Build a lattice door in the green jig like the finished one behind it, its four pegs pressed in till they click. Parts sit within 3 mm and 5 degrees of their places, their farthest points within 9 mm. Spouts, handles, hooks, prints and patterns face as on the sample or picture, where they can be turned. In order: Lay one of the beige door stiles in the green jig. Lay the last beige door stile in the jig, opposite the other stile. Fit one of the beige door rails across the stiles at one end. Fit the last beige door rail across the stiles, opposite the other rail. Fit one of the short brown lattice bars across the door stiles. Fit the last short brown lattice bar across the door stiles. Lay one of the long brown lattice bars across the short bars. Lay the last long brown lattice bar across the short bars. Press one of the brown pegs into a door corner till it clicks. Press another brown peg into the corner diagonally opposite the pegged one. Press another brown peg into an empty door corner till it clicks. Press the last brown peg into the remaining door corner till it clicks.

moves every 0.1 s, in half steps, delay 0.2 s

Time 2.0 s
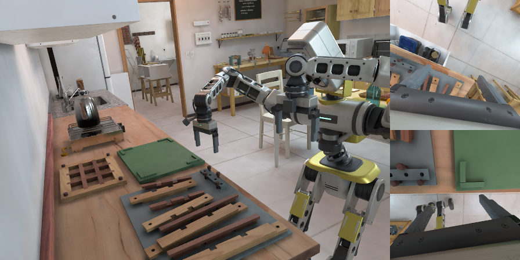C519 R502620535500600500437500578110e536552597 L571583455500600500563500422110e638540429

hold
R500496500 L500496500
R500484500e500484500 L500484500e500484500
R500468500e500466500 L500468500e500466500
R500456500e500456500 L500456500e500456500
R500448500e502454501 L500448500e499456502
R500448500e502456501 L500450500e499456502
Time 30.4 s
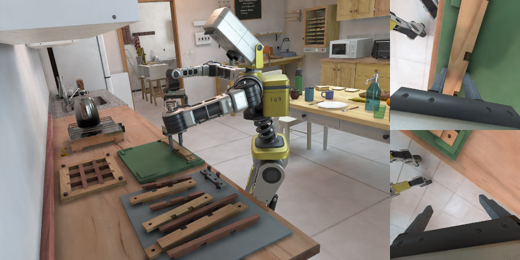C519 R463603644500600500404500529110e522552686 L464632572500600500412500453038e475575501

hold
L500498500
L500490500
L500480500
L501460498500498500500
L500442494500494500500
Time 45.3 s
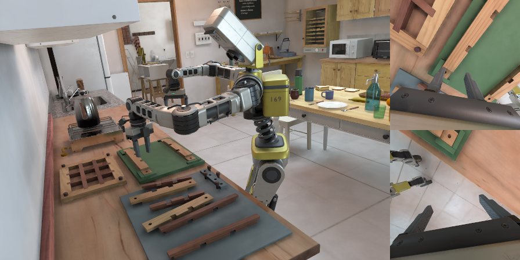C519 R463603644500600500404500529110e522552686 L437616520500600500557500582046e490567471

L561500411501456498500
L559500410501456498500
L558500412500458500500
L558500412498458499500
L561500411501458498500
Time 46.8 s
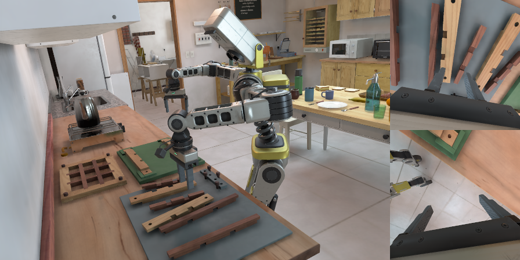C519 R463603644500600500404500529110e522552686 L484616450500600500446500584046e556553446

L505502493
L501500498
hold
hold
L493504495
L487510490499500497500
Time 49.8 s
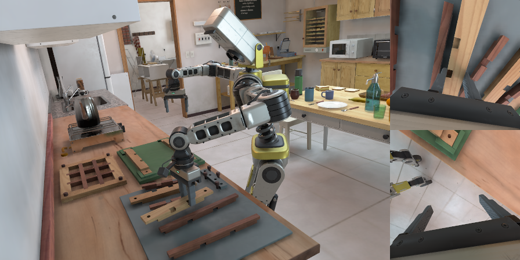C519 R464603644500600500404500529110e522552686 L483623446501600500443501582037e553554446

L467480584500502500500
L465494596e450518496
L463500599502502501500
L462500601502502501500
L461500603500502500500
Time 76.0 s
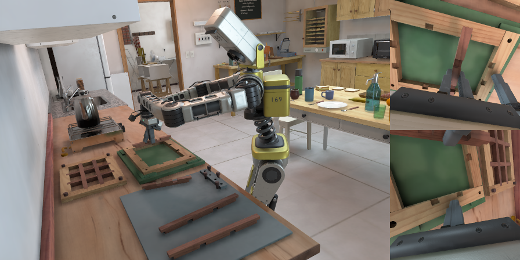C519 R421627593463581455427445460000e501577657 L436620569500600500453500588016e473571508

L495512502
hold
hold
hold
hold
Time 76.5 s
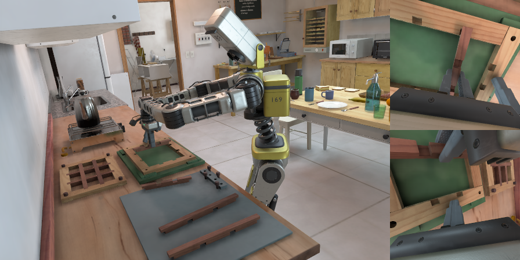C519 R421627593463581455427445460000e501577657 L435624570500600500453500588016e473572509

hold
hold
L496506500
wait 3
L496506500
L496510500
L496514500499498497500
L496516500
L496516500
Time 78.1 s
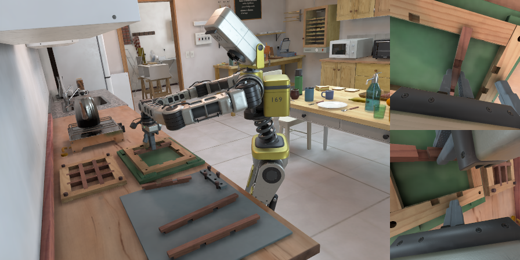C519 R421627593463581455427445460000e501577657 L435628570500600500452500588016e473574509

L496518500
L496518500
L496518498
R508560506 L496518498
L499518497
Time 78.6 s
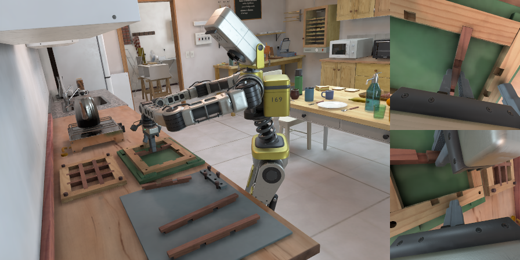C519 R421627593463581455427445460000e501577657 L435631570500600500452500588016e473575509

L499522497
L499524497
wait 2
L496514498
L496506500498500499515
L496504500
hold
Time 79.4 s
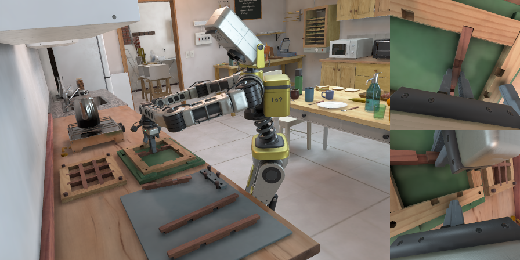C519 R421627593463581455427444461000e501577657 L435632570500600501452499588016e473576509

hold
hold
L495494502
L495484502
L496464500
L497448492501500498503
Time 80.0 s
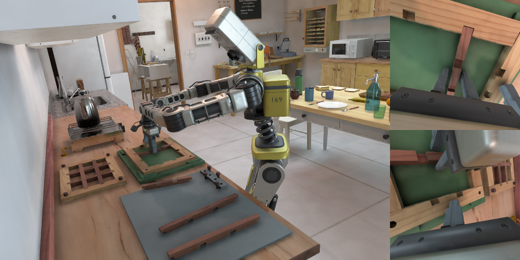C519 R421627593463581455427445460000e501577657 L436631570500600500452500588031e473575509

L502444475499502497500
L508452456498504499500
L515472433500506500500
L521492413501510498500
L525502404501510498500
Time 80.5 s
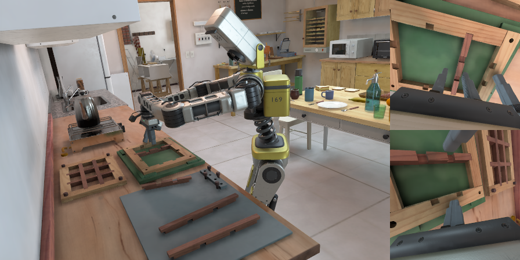C519 R421627593463581455427445461000e501577657 L438616563499600500454500589034e474569499

L525504402499510497500
L526506400499510497500
L526506400499510497500e554488416
L527504399501510498500
L524504400501510498500
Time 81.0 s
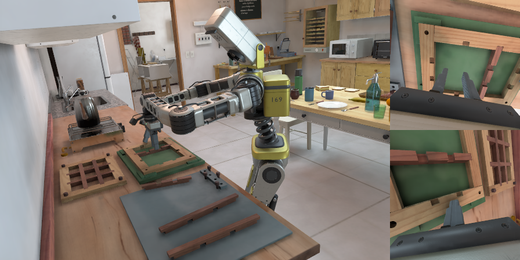C519 R421627593463581455427445460000e501577657 L446616536500600500463500593034e487568474

L524504400498510499500
L526504400498512499500
L526504400499510497500
L523504403501510498500
L519504419500508500500
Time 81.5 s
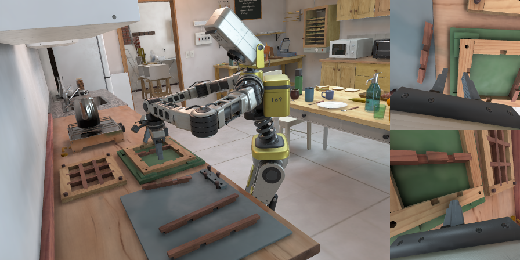C519 R421627593463581455427445460000e501577657 L455616508499600500473500596034e507565456

L515504437498506499500
L508506460499504497500
L500506480
L496506494
hold
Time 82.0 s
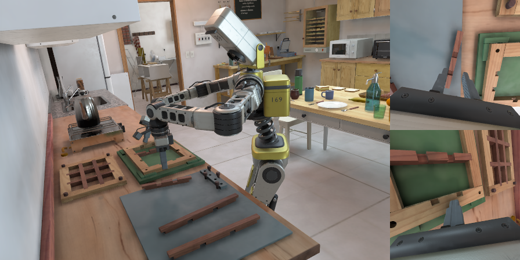C519 R421627593463581455427445460000e501577657 L460616491500600500478500598034e519563450

L494504500
hold
hold
hold
L496508500
L496514500
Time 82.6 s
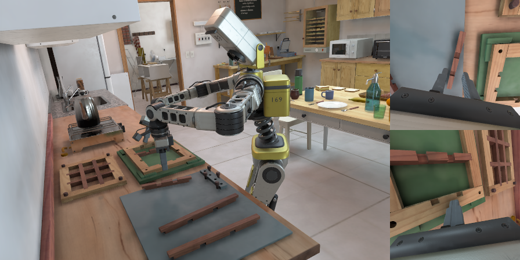C519 R421627593463581455427445460000e501577657 L460616490500600500478500598034e519563450

L496526500501502498500
L496540500
L495552502
L495556502
L494552500
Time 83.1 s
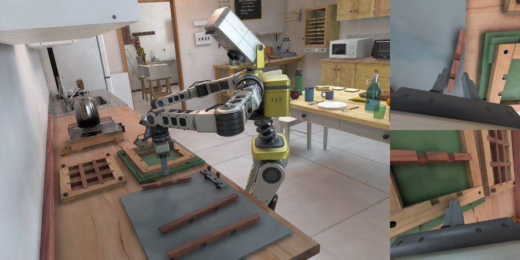C519 R421627593463581455427445460000e501577657 L460624490500600501479500598034e519564450

L494544500
L496532500
L496518500
L495508502
L495504502
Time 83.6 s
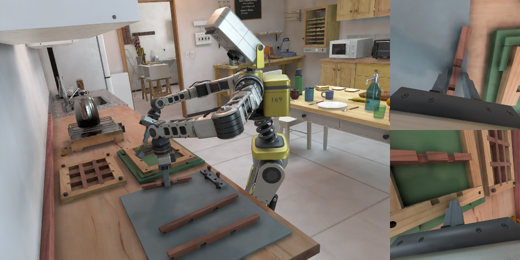C519 R421627593463581455427445460000e501577657 L460634490500600501479500598034e518565450

hold
L494504500498500499466
hold
hold
hold
hold
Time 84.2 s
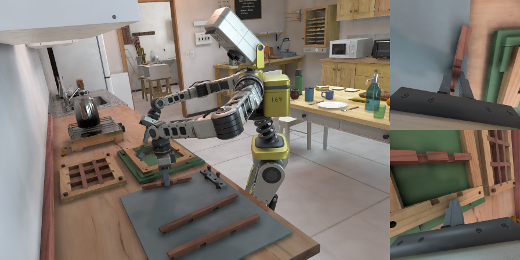C519 R421627593463581455427445460000e501577657 L460634490500600500479500598016e518565450

hold
L495494502
L495484502
L495464502
L497446503
L493438517501498498500
L489442532501496498500
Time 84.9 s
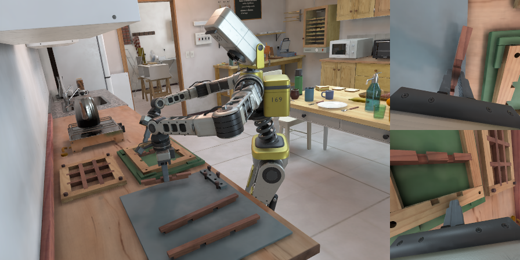C519 R421627593463581455427445460000e501577657 L460628490500600500479500598016e518565450

L480460559500492500500
L475480581498488499500e441506527
L474494593498488499500e430504538
L471500601500486500500
L470504602501486498500
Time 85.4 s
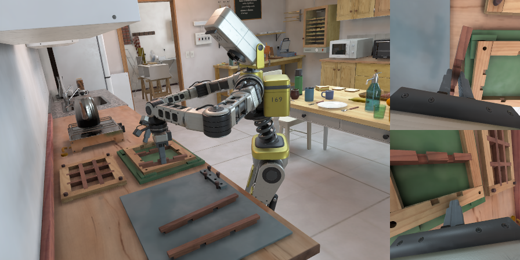C519 R421627593463581455427445460000e501577657 L456616507500600499471500596016e506565456

L470506602501486498500
L470504602500486500500
L471504601500486500500
L473512595502488501500
L476522583502490501500
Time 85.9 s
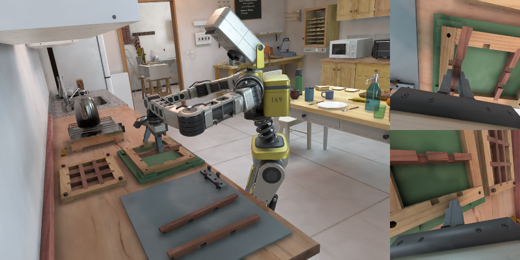C519 R421627593463581455427445460000e501577657 L450616532500600499460501591016e490567470

L482536560500492500500
L486546538500494500500
L490538518
L493524506
hold
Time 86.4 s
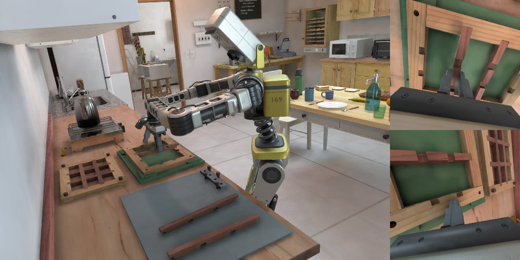C519 R421627593463581455427445460000e501577657 L447624549500600500452500588016e480572486

L496506500
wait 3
L496506500
L496510500
L496514500499500497500
L495514502
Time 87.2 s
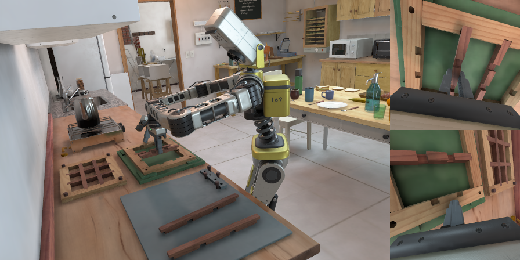C519 R421627593463581455427445460000e501577657 L447625549500600500452500588016e480573486

L495514502501500498500
L494514500
L494514500
L496516500
L496516500
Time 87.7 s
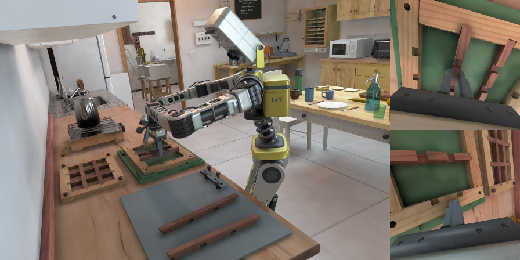C519 R421627593463581455427445460000e501577657 L447628549500600500452500588016e480574486

L496518500
L496518498
L496518498
L496520498
L498518499
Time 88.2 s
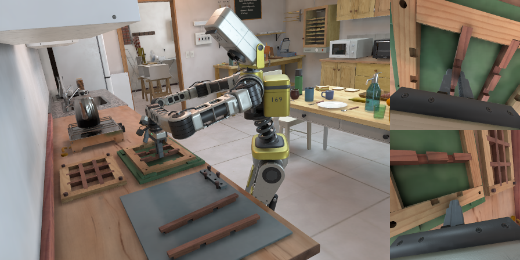C519 R421627593463581455427444460000e501577657 L447631549500600500452500588016e481575486

L498518499
L498520499
L499522497
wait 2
L498514499
L496506500499500497515
L495504502
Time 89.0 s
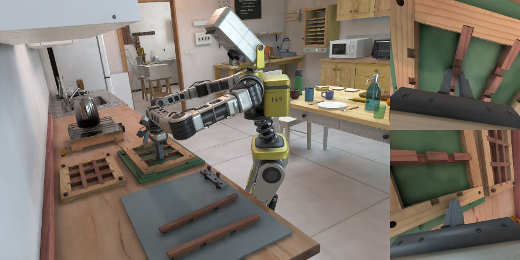C519 R421627593463581455427444461000e501577657 L447632549500600501452500588016e481576486

hold
hold
L496502500
L496494500
L496484500
L494464498
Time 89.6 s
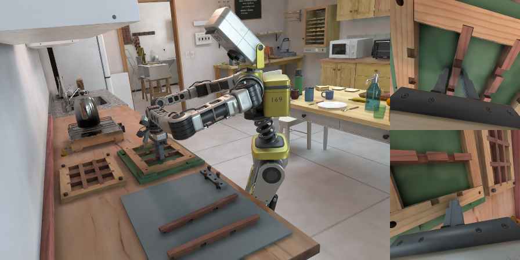C519 R421627593463581455427445460000e501577657 L447631549501600500452500588031e481575486

L497446492
L500442474
L505452452
L510472428500498500500
L516492409
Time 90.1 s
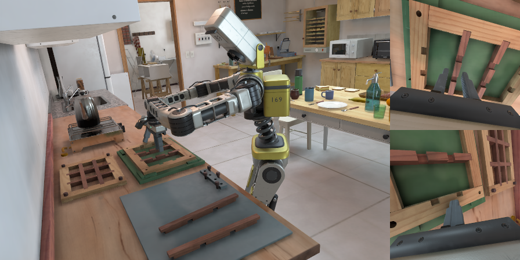C519 R421627593463581455427445461000e501577657 L448619545500600500452500588031e482570481

L520504400e562486424
L523506399499498497500
L527504399
L531504400
L533504401500498500500
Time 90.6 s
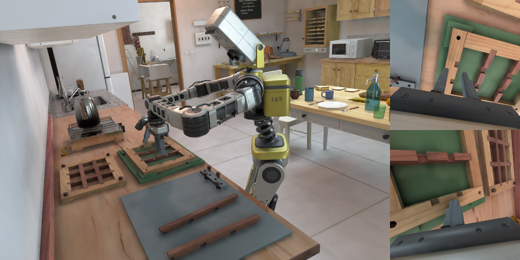C519 R421627593463581455427445460000e501577657 L454616519500600500451500587031e500566461

L536504402
L538504403
L542504405499498497500
L544502406
L547502407
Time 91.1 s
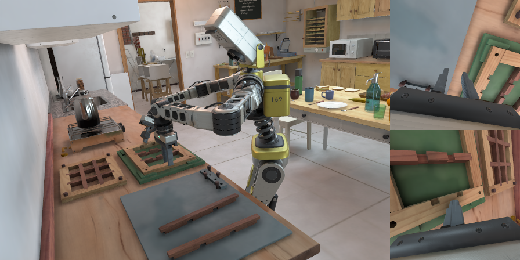C519 R421627593463581455427445460000e501577657 L464616495499600500450499587031e520562449

L549504408501498498500e593478489
L551504409e590482496
L554504412e592482502
L557502415498498499500e583482509
L559502416e579482513
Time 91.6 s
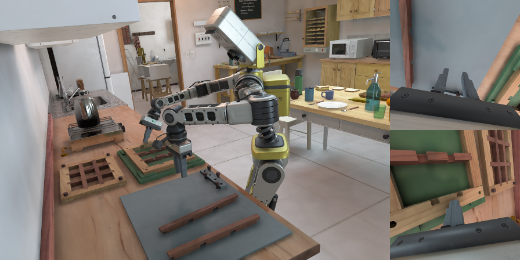C519 R421627593463581455427445460000e501577657 L479616469500600501449499586031e546556445

L559502421e576486516
L552502433
L541502448500498500500
L525504467
L509506484
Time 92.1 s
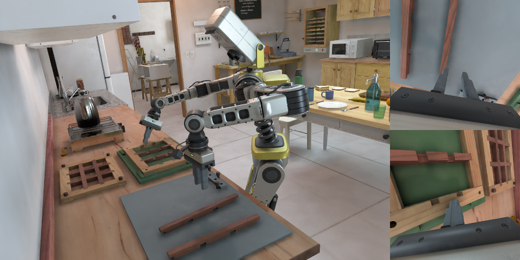C519 R421627593463581455427445460000e501577657 L497616446500600500448499585031e569551449

L498504495499500497500
hold
hold
L496502500
hold
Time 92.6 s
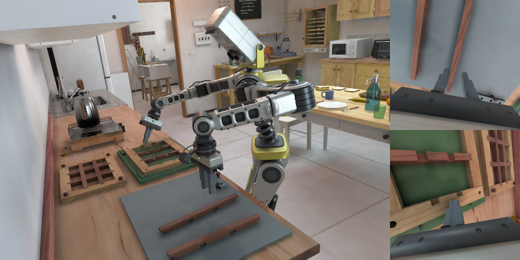C519 R421627593463581455427445460000e501577657 L500616442500600500447500585031e570551450

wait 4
L493500501
hold
hold
hold
L488506497
L480512492
L468526484
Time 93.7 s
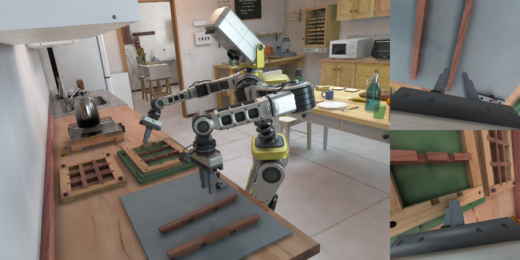C519 R421627593463581455427445460000e501577657 L500616442500600500447500585031e570551450

L461538479
L468548482
L480554490
L489552495e483512495
L494544500e486510496
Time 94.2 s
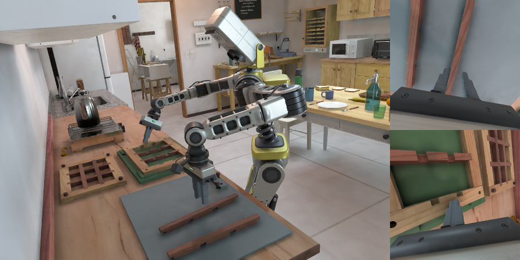C519 R421627593463581455427445460000e501577657 L493625438500600500447500585031e561552447

L495530502e490504498
L495516502e498504499
hold
hold
L496502500
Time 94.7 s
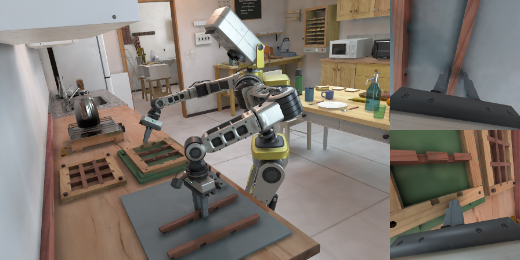C519 R421627593463581455427445460000e501577657 L493634438500600500447500585031e560554447

L496502500501500498469
hold
hold
hold
hold
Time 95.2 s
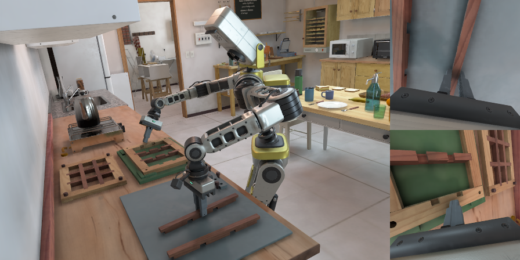C519 R421627593463581455427445460000e501577657 L493634438500600500447500585016e559554446

hold
L495494502
L495482502
L495462502
L494446504
L487438516500506500500
L478440532501512498500
L466460555499522497500e484504496
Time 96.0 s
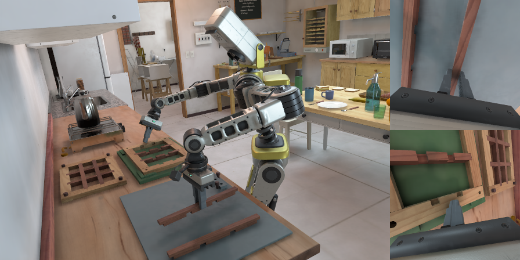C519 R421627593463581455427445460000e501577657 L493624438500600500447500585016e562552447

L456480575498530499500e466512492
L451494588500534500500e454514492
L447500595501536498500
L447502595501538498500
L447504595501538498500
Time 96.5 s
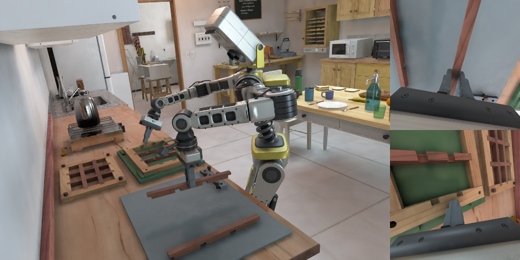C519 R421627593463581455427445460000e501577657 L484616457500600500470500596016e552555445

L447504595500538500500
L447502595500538500500
L447502595502536501500
L447502595503536499500
L447502595501538498500
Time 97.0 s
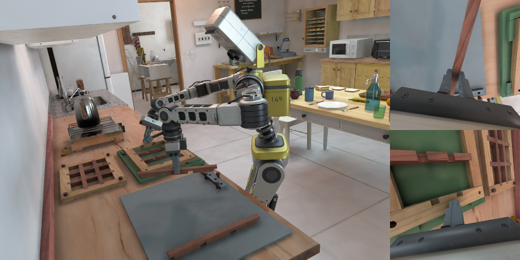C519 R421627593463581455427445460000e501577657 L471616482500600500506500600016e529560447

L447502595500538500500
L447502595500538500500
L447504595500536500500e411512552
L447504595500536500500
L447502595500538500500
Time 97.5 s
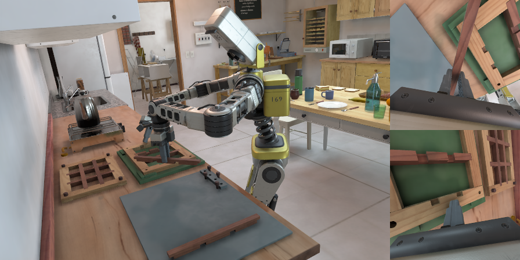C519 R421627593463581455427445460000e501577657 L459616506501600500537500593016e509565455

L447504595500538500500
L447504595500538500500
L447504595500536500500
L447504595502536501500
L452510590502534501500
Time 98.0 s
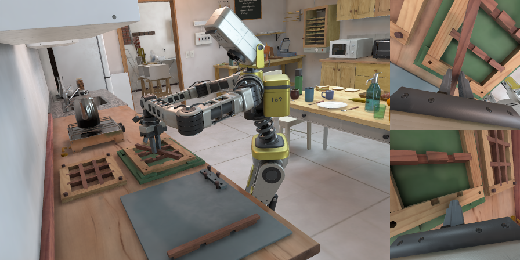C519 R421627593463581455427445460000e501577657 L445616534501600499570500571016e484568479

L456520579500532500500
L465534559500524500500
L476544538500514500500
L486538518500506500500
L491526505
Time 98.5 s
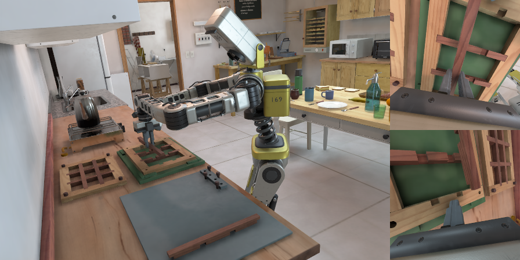C519 R421627593463581455427445461000e501577657 L435620555500600499587500549016e475570497

hold
hold
hold
hold
hold
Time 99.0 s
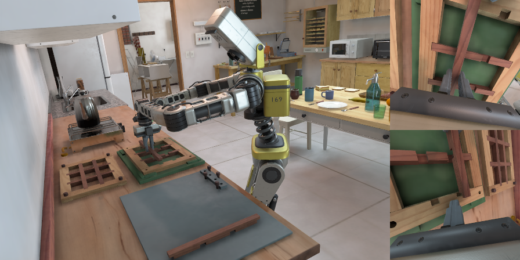C519 R421627593463581455427445460000e501577657 L434624556500600500588500548016e475571498

hold
hold
L496506500
hold
L495506502
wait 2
L496506500
L496508500501502498500
L497512501
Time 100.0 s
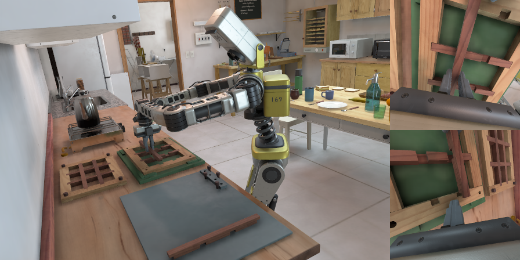C519 R421627593463581455427445460000e501577657 L434625556500600500588500548016e475572498

L497514501
L496514500
L494514500
L496516500
L496516500
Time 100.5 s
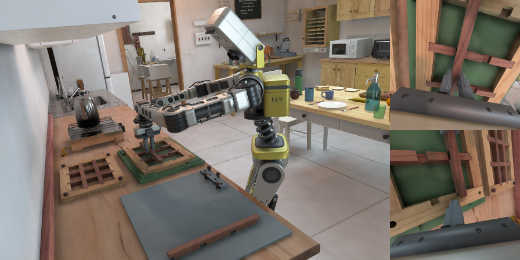C519 R421627593463581455427445460000e501577657 L435627556500600500588500547016e475573497

L496516500
L495516502
L496516500
L496516500
L498518499
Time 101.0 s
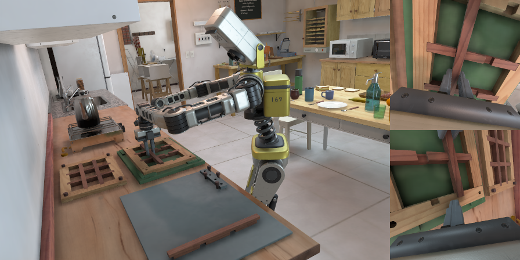C519 R421627593463581455427445460000e501577657 L435630556500600500588500548016e476574497

L497516501
L498516499
L498518499
L498522499
L498524499
hold
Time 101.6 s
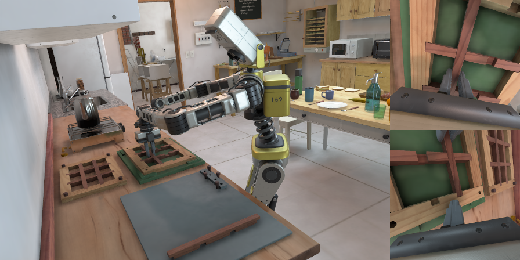C519 R421627593463581455427444461000e501577657 L435631556500600500588500548016e476575497

hold
L498514499
L496506500501502498515
hold
L495504502
hold
L495500502
L494496500
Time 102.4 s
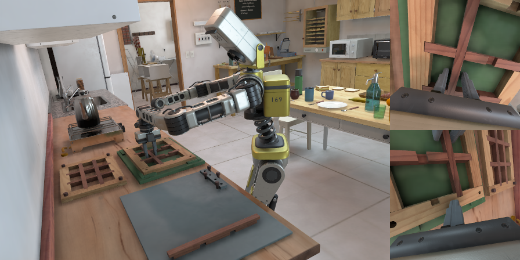C519 R421627593463581455427445460000e501577657 L435632556501600500588499547031e476575497

L494486500
L496468500
L500450496
L509442484
L521444470
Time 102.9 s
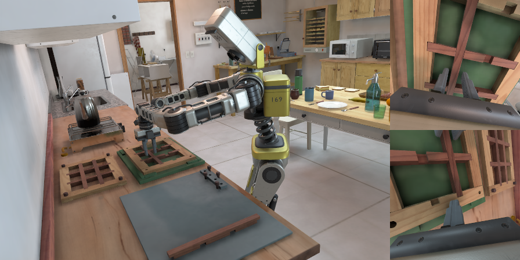C519 R421627593463581455427445460000e501577657 L435627556500600501588499547031e475573497

L537458453
L549478438
L555492430
L557502431
L549506440
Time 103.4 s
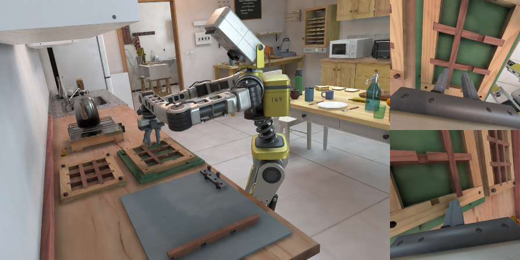C519 R421627593463581455427445460000e501577657 L445613544500600501588500547031e483567480

L537506453
L520504472498500499500
L507504488
hold
L496504498
